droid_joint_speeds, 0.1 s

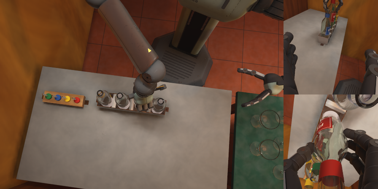R joints 118 16 -119 95 -70 20 121, 560 -97 212, 6 -6 -100, 72 70 0, 57, tips 0 -38 145, 23 31 147, 0 37 147, -23 26 146. L joints -41 39 55 132 -68 37 139, 343 288 254, 47 -85 -22, -86 -50 9, 126, tips 0 76 145, 23 -74 147, 0 -74 147, -23 -74 147. Torso joints 722. Base. Camera 718 -20 1169, -18 -8 -98, -41 91 0

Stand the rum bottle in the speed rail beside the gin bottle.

[-0.21, -0.02, -0.05, -0.03, 0.11, -0.19, 0.02, 0.67, 0.000, 0.000, 0.000, 0.000, 0.000, 0.000, 0.000, 0.000, 0.000, 0.000, 0.000, 0.000, 0.00, 0.00, 0.00, 0.00, 0.00, 0.00, 0.00, 0.00, 0.000, 0.000, 0.000, 0.000, 0.000, 0.000, 0.000, 0.000, 0.000, 0.000, 0.000, 0.000, 0.000, 0.000, 0.000, 0.00]
